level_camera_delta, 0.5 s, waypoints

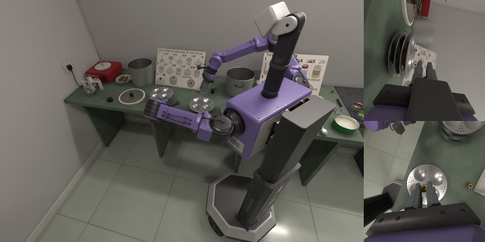R 98 702 1045, -41 91 -11, -26 0 96, 16. L -197 756 1041, -34 2 94, 0 -100 2, 13. Base. Camera 871, -4 69 72, 100 6 0

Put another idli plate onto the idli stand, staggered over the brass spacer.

R500580500501500500484 L498546508500500500500 B500500500
